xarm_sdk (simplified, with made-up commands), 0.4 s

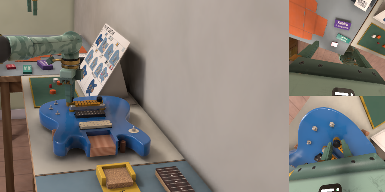R 445 -444 87, 0 0 -100, 57 82 0, 29. L 490 320 293, 0 0 -100, 0 -100 0, 110. Base. Camera -8 -1820 627, 46 82 -34, 88 -47 7
right.set_servo_cartesian([445.5, -443.7, 86.9, -179.9, 0.1, 145.2])
right.set_gripper_position(227)
left.set_servo_cartesian([489.5, 319.6, 292.7, 180.0, 0.1, 0.1])
left.set_gripper_position(850)
base.move(0.0, 0.0, 0.0)

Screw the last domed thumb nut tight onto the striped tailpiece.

right.set_servo_cartesian([445.6, -443.6, 87.5, -179.9, 0.1, 159.9])
right.set_gripper_position(134)
left.set_servo_cartesian([489.6, 319.7, 292.4, 180.0, 0.0, 0.1])
base.move(0.0, -0.1, 0.0)
